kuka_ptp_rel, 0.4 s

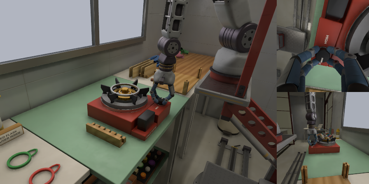R joints -46 34 143 -2 3 32, 456 238 95, 0 0 -100, 96 27 0, 17, tips 21 -15 146, 18 18 146, -18 17 145, -18 -18 146. Torso joints 513. Base. Camera 184 950 486, 44 -79 -43, -86 -51 6

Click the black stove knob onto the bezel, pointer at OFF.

PTP_REL {A1 -0.01, A2 -0.01, A3 0.02, A4 0.20, A5 -0.01, A6 -0.19}
GRIP(35.0)
SET_thumb({thumb_x -1.5, thumb_y -13.4, thumb_z 1.3})
SET_index({index_x 0.0, index_y 11.5, index_z 1.3})
SET_middle({middle_x 0.0, middle_y 12.2, middle_z 1.0})
SET_ring({ring_x 0.0, ring_y -11.4, ring_z 1.2})
